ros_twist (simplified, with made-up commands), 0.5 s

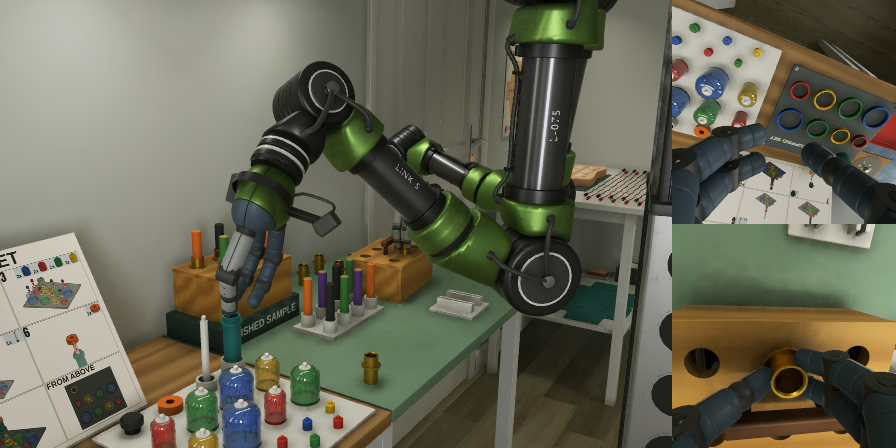R 431 -418 114, 2 14 -99, -4 99 14, 14, tips 0 -15 143, 12 16 146, -12 17 147. L 362 450 285, 27 8 -96, -10 99 5, 25, tips 0 21 145, 12 -21 146, -12 -20 146. Base. Camera -18 1077 554, 37 -89 -25, -92 -39 0

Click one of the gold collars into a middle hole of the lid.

right_twist: {linear: {x: -0.002, y: 0.003, z: -0.035}, angular: {x: 0.00, y: 0.00, z: 0.00}}
right_gripper: {position: 0.000}
right_thumb: {thumb_x: 0.000, thumb_y: 0.002, thumb_z: -0.003}
right_index: {index_x: 0.000, index_y: 0.000, index_z: 0.000}
right_middle: {middle_x: 0.000, middle_y: 0.002, middle_z: 0.003}
left_twist: {linear: {x: -0.002, y: 0.002, z: 0.000}, angular: {x: 0.00, y: 0.00, z: 0.00}}
left_gripper: {position: 0.024}
left_thumb: {thumb_x: 0.000, thumb_y: 0.000, thumb_z: 0.000}
left_index: {index_x: 0.000, index_y: 0.000, index_z: 0.000}
left_middle: {middle_x: 0.000, middle_y: 0.000, middle_z: 0.000}
cmd_vel: {linear: {x: 0.000, y: 0.000}, angular: {z: 0.000}}
